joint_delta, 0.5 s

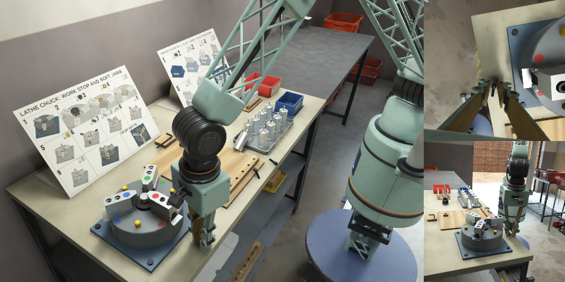R joints -64 46 97 0 38 -9, 393 731 25, 0 -1 -100, 96 -29 0, 19. Torso joints 77. Base. Camera 94 1133 701, 45 -67 -58, -83 -56 1

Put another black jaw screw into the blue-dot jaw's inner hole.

R500495500499504501481 B500500500
